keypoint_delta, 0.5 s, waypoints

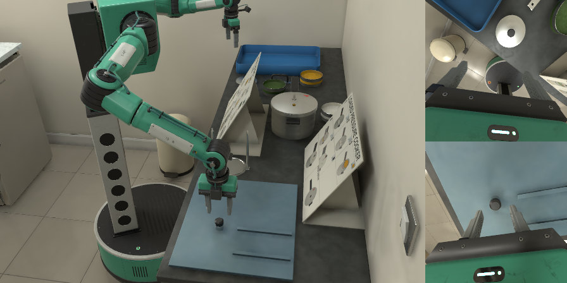R -24 929 1015, 0 100 0, 98 0 -19, 52. L 58 802 2103, 0 100 0, 28 0 -96, 110. Base. Camera 1877, -3 55 83, 100 5 0

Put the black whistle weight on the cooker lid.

R498553499 L500500500 B500500500
